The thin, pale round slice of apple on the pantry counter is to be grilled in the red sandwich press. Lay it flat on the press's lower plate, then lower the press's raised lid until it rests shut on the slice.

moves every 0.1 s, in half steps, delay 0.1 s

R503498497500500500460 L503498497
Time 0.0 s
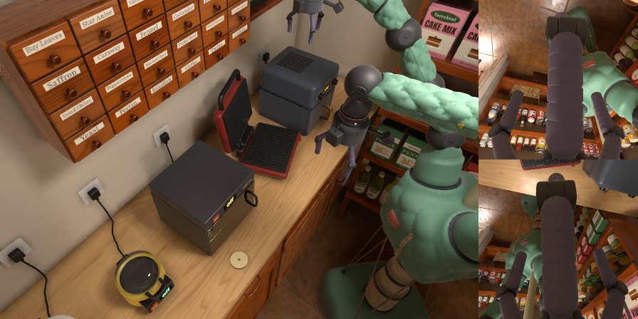C549 R555647518500600500487500599102e624630486 L563668395500600500487500599102e642618356

R497504474501496502460
R484514440501492504460
R472524404500488506500
R464532381500484508460
R459538374500484508472
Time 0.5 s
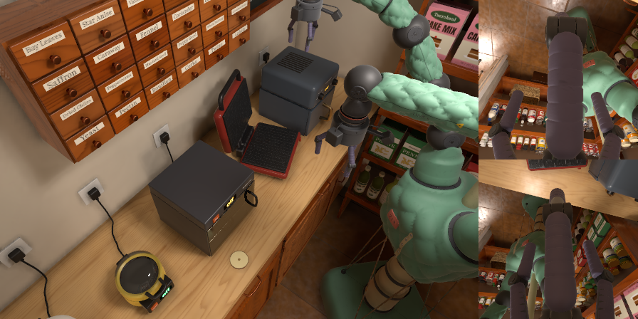C549 R551651508498600500482500598064e628627484 L564668395500600500487500599102e642618356

R456542371500482508500
R455544373498482509500
R455546373499482511500
R457548373499482511500
R459550372500482508500
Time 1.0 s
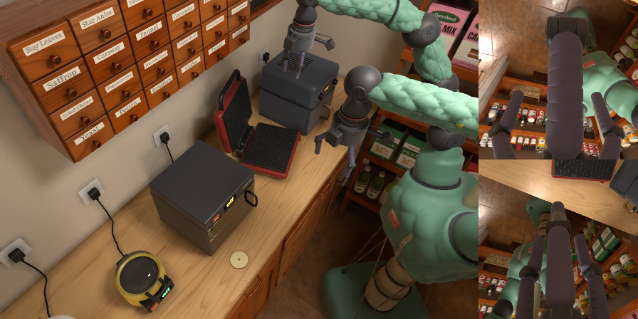C549 R541661482492600500470498595046e631622477 L563668395500600500487500599102e642619356

R458552375500482508500
R458556375498482509500
R456558377499482511500
R459562379499482511500
R459566381500482508500
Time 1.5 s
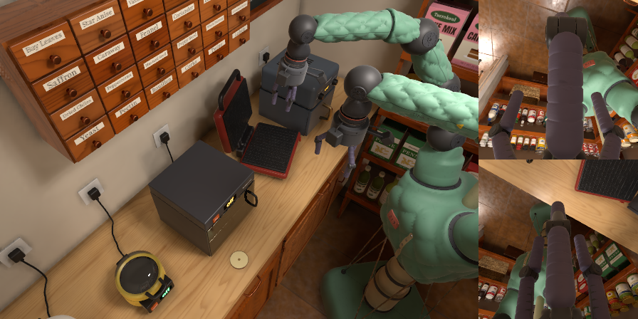C549 R532673456486599499458495590046e627623470 L563668395500600500487500599102e642619356

R460568382500482508500
R458572385498482509500
R459576387498484509500
R460580391499484511500 L504496499
R460584393501482510500
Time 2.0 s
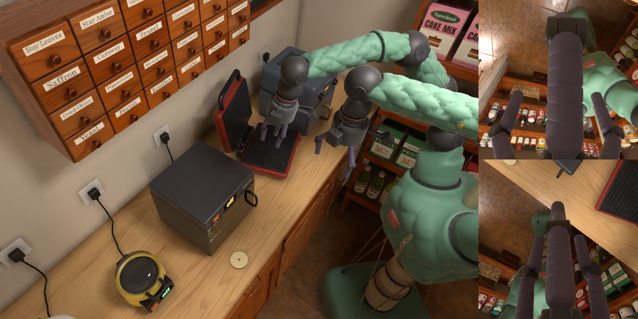C549 R522689431481598497447493584046e619627461 L563668395500600500487500599102e642618356

R462588398501482510500
R462592400500482508500
R464596406498482509500
R465602410499482511500
R467608416499482511500
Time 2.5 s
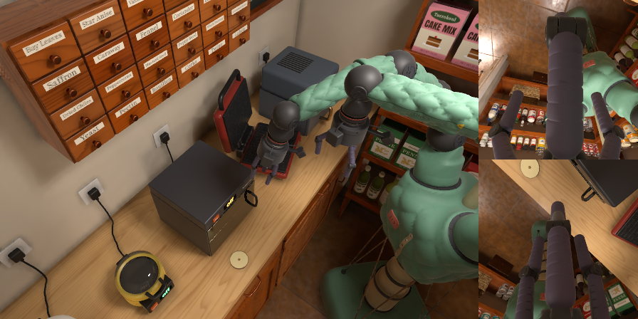C549 R514709410476597494437489577046e609635450 L563668395500600500487500599102e642618356

R468612422499482511500
R470616429501482510500
R472620435501482510500
R474624443500482508500
R476628451498482509500
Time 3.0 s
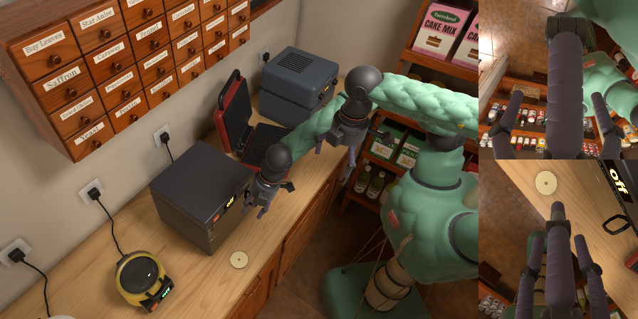C549 R507734394471595491428484568046e600647440 L564668395500600500487500599102e642618356

R479632460498486509500
R481636470
R484636478
R488636485
R491626490
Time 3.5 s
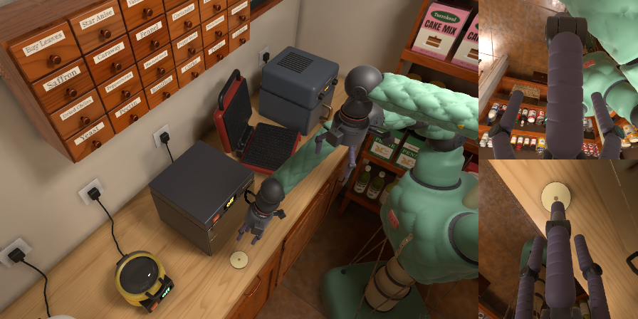C549 R502762386469594488424482562046e591664433 L564668395500600500487500599102e642618356

R493610498
R497578503
R499542504
hold
hold
